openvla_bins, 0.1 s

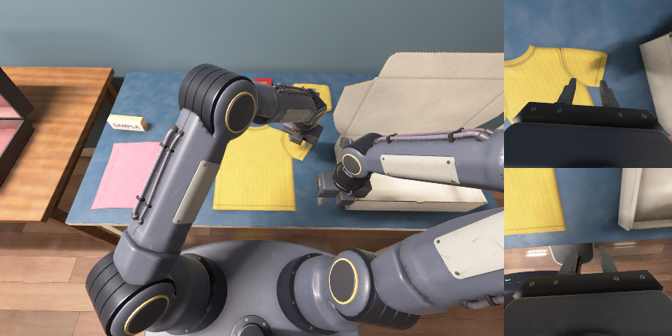R 211 87 639, -1 50 87, 100 2 1, 40. L 160 -92 807, 8 27 96, 88 43 -20, 44. Base. Head 0 60. Camera 736, 0 -50 -87

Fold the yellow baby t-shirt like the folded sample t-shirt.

117 127 136 129 127 130 94 132 127 134 128 128 128 103 128 128 128 128 128
